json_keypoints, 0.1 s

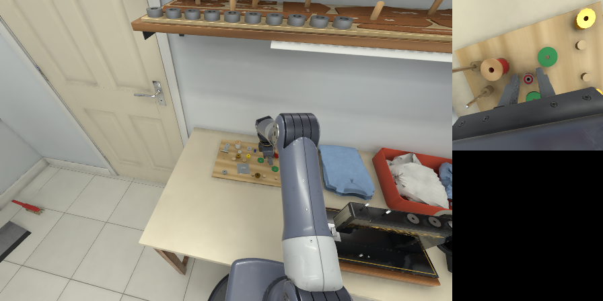R 649 65 30, 1 -28 -96, -100 -3 0, 32. Base. Camera 19 169 766, 65 13 -75, 20 -98 0
{"arm": {"points": [648.2, 98.9, 145.6, 675.2, 66.1, 30.4, 622.9, 64.7, 30.4]}, "base": [0.0, 0.0, 0.000]}

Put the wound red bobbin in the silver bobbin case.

{"arm": {"points": [647.9, 99.4, 145.8, 666.5, 66.5, 30.5, 631.2, 65.2, 30.6]}}
